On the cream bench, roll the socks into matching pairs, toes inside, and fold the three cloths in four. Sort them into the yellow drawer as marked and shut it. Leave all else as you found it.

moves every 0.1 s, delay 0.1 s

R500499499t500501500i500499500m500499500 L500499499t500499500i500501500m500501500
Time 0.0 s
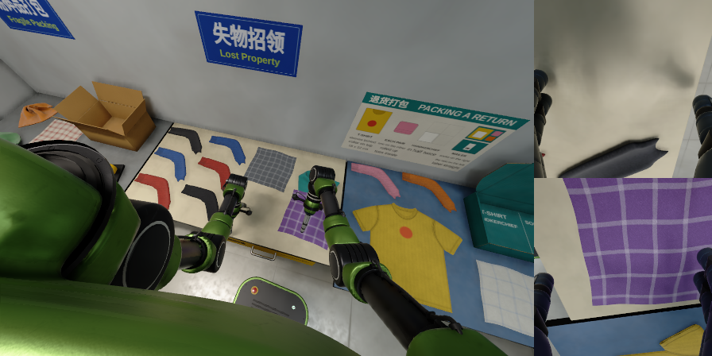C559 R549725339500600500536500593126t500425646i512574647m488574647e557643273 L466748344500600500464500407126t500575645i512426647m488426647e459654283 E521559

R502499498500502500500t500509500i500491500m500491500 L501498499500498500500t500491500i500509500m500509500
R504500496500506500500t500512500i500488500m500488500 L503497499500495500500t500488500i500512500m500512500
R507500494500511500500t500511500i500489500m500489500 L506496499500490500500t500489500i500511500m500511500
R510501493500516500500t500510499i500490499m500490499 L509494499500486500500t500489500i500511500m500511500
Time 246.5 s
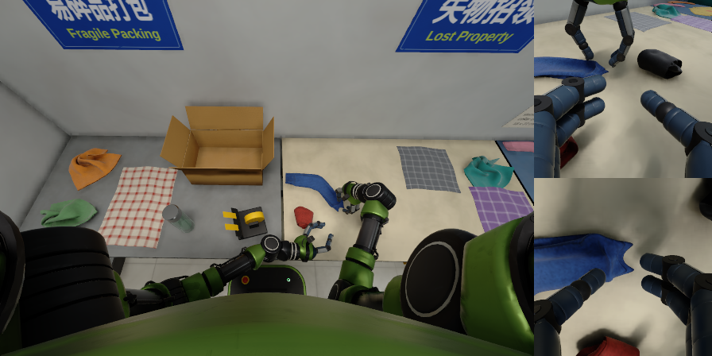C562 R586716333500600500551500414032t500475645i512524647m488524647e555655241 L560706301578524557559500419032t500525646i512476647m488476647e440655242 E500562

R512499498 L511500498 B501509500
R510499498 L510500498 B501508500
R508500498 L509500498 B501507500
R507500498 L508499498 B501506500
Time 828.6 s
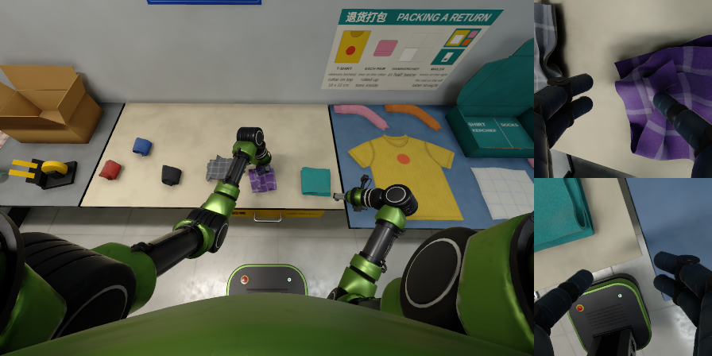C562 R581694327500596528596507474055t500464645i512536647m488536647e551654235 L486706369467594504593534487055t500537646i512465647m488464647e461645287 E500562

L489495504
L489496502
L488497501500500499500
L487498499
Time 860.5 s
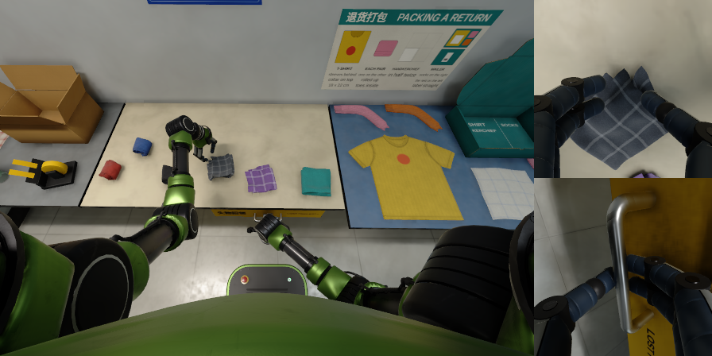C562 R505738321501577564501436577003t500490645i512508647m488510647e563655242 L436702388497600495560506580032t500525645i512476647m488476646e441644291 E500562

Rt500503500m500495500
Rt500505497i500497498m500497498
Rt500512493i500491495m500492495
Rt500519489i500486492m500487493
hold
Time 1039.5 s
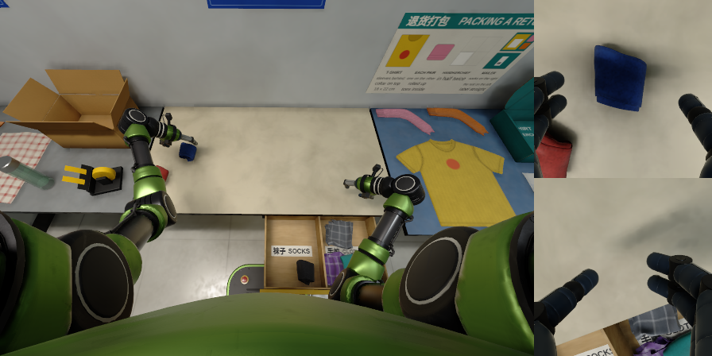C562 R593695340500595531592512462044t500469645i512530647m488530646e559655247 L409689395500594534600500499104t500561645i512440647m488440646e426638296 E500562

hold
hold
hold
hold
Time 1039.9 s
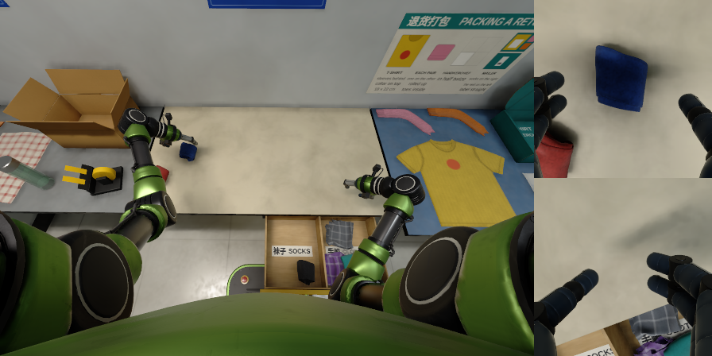C562 R593695340500595531592512462044t500469645i512530647m488530646e558655247 L409689395500594534600500499104t500561645i512440647m488440646e426638296 E500562

hold
L500502500t500499500i500501500m500501500
L500506501t500490501i500507501m500508501
L500512502t500496500i500504500m500504500
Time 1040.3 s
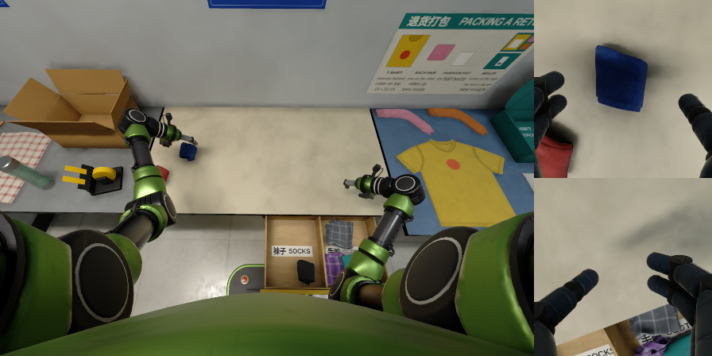C562 R593695340500595531592512462044t500469645i512530647m488530646e559655247 L409689395500594534600500499104t500561645i512440647m488440646e426638296 E500562

L499515504t500491501i500507501m500507501
L499518504t500479499i500517500m500516500
L499518504t500501500i500500499m500500499
L500519503t500506499i500497499m500496499
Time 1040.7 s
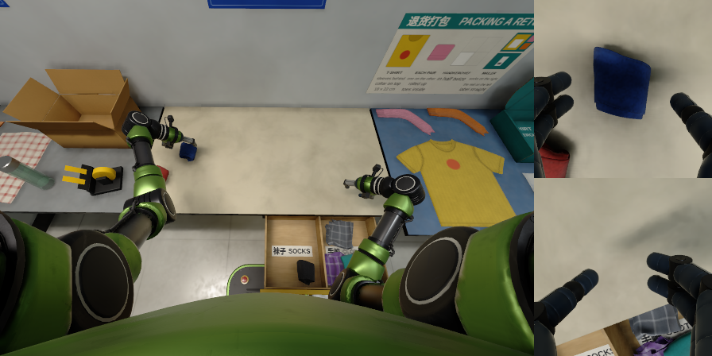C562 R593695340500595531592512462044t500469645i512530647m488530646e559655247 L408694396500594534600500499084t500550646i512448647m488449647e425637298 E500562

L500518503
L500519503i500496500m500496500
L500519502
L500519501
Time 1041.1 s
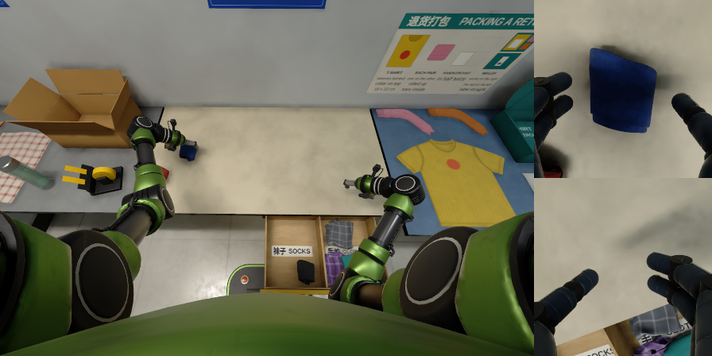C562 R593695340500595531592512462044t500469645i512530647m488530646e559655247 L408702398500594534600500499092t500555645i512446646m488445646e424635300 E500562

L500518500
L500515500
L501512499
hold
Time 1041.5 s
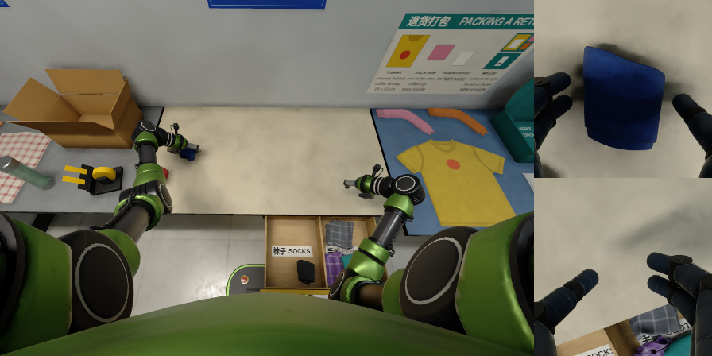C562 R593695340500595531592512462044t500469645i512530647m488530646e559655246 L408708398500594534600500499093t500556645i512445647m488445647e424633303 E500562

L501502499
hold
hold
hold
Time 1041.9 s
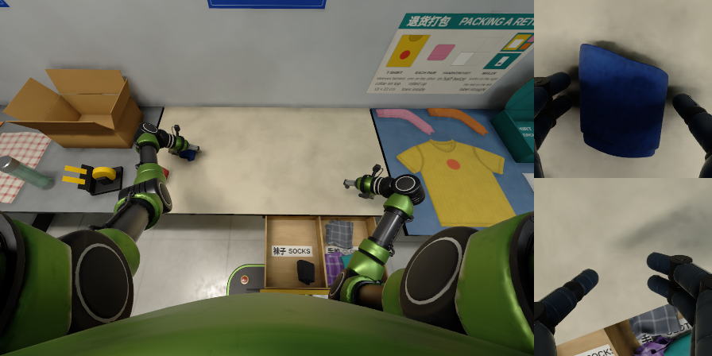C562 R593695340500595531592512462044t500469645i512530647m488530646e559655247 L408710398500594534600500499093t500556645i512445647m488445647e423632303 E500562

hold
hold
hold
L500498499
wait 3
Lt500495500i500504500m500504500
Lt500488500i500512500m500512500
L501500499t500487500i500512500m500512500
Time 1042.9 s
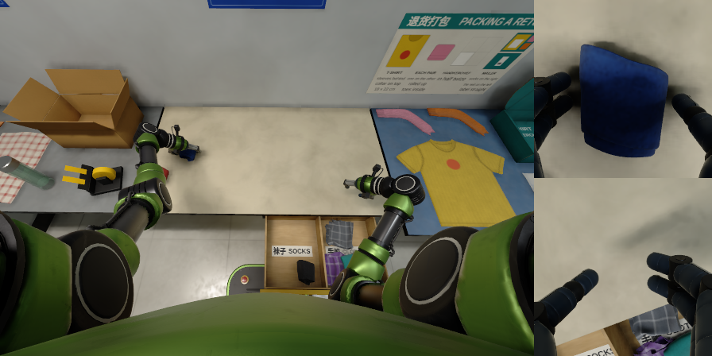C562 R593695340500595531592512462044t500469645i512530647m488530646e559655247 L408710398500594534600500499090t500554645i512447647m488447647e423632303 E500562

Lt500488500i500512500m500512500
Lt500488500i500512500m500512500
Lt500488500i500512500m500512500
Lt500499500i500501500m500501500
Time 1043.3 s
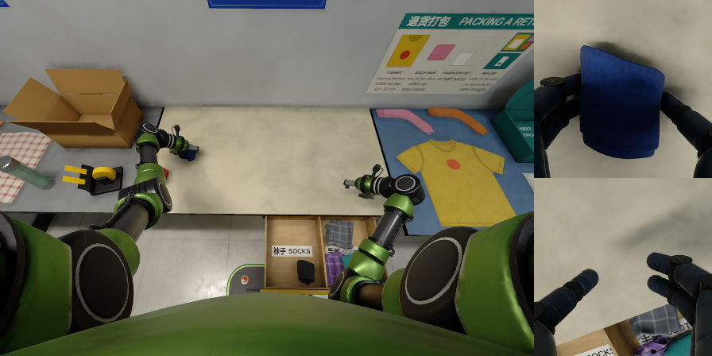C562 R593695340500595531592512462044t500469645i512530647m488530646e559655247 L409710398500594534600500499059t500538645i512462647m488462647e423632303 E500562

Lt500495500i500503500m500503500
Lt500492498i500506499m500506499
Lt500489498i500509499m500509499
Lt500491498i500508499m500508499
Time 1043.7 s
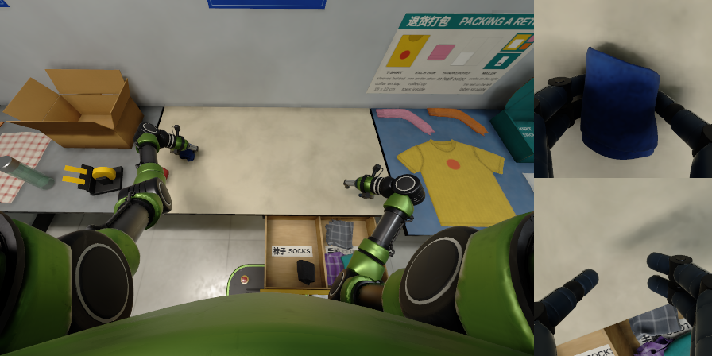C562 R593695340500595531592512462044t500469645i512530647m488530646e559655247 L409710399500594534600500499046t500531645i512467646m488467646e423632303 E500562

Lt500493499i500507499m500507499
hold
Lt500498500i500503500m500503500
Lt500500501
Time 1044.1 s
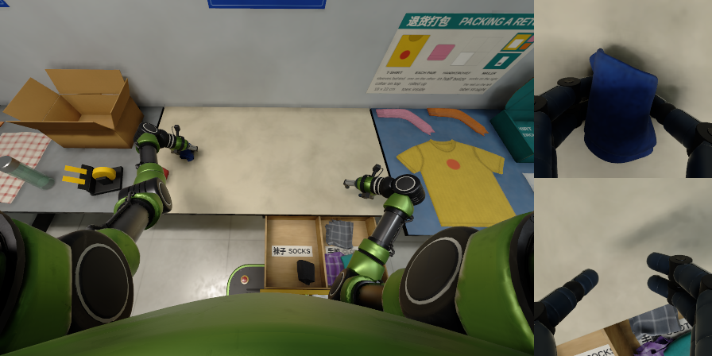C562 R593695340500595531592512462044t500469645i512530647m488530646e559655247 L408710399500594534600500499031t500523643i512475645m488475645e423632303 E500562

Li500500501
Lt500501501m500500501
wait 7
Lt500500501
hold
hold
hold
Lm500501500
hold
hold
L500497499
L500495499
L500493498
L501492498
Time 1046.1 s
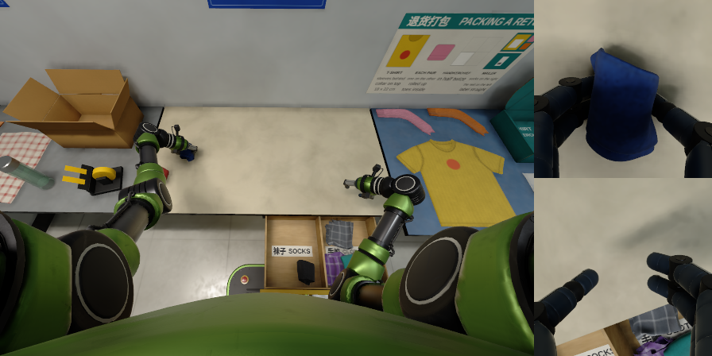C562 R593695340500595531592512462044t500469645i512530647m488530646e559655247 L408710399500594534600500499034t500525646i512475646m488474647e423632303 E500562

L501489498m500501500
L501487497
L502486497
L502485496i500501500
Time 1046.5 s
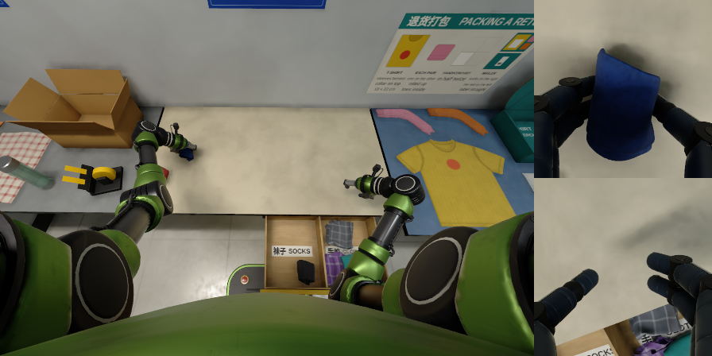C562 R593695340500595531592512462044t500469645i512530647m488530646e559655247 L409707398500594534600500499033t500525646i512475646m488475647e424634302 E500562

L503483496
L503483494
L504482493t500499499
L504482493
